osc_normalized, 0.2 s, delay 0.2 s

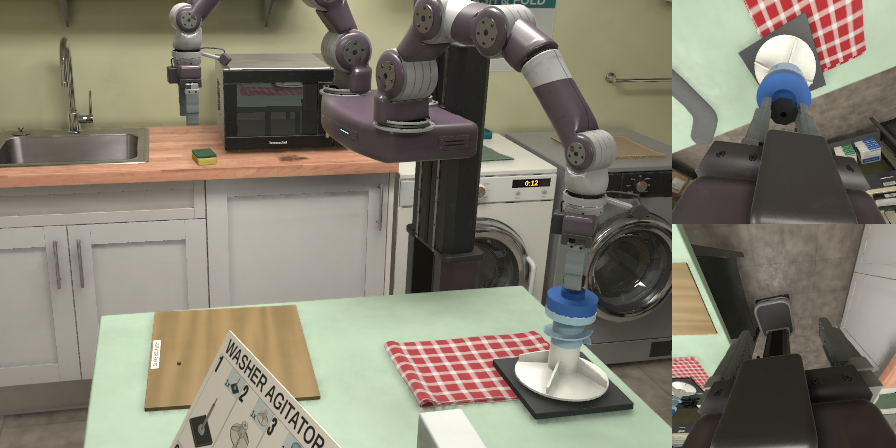R 459 -167 356, 0 -1 -100, 0 -100 1, 94. L -70 653 219, 0 1 -100, -68 -73 0, 36. Base. Camera 734 1714 761, -31 -89 -34, -95 32 2

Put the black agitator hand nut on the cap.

[0.000, 0.000, 0.000, 0.000, 0.000, 0.000, -1.00, -0.001, 0.002, -0.001, 0.000, 0.000, 0.000, -0.01, 0.000, 0.000, 0.000]
